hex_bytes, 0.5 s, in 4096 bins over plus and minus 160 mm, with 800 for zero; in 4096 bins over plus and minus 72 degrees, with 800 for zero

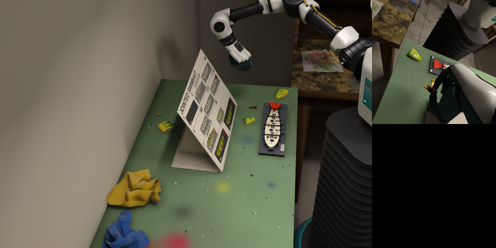R 167 1081 1689, -8 99 11, 86 13 -49, 1, tips 18 34 106, 19 56 108, 7 44 66, -10 41 59, -22 41 54. Base. Camera 1226, -3 63 78, 100 5 0

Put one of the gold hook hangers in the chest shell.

7FF8077FD800800800FFF80080080080080080080080080080080080080080080069CED37FA
